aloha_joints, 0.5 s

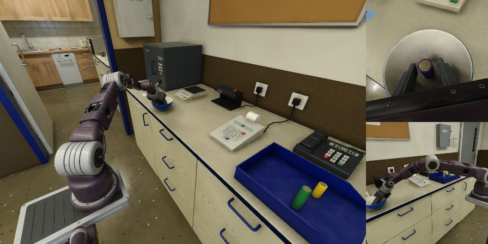R joints -59 69 -15 52 2 19 18, 600 525 41, 52 43 -74, 64 -77 0, 44. Camera 160 -386 509, 48 71 -53, 83 -56 0
[-1.038, 1.206, -0.260, 0.902, 0.040, 0.332, 0.311, 0.40]

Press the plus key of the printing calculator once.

[-1.066, 0.963, -0.271, 1.135, 0.061, 0.344, 0.257, 0.40]
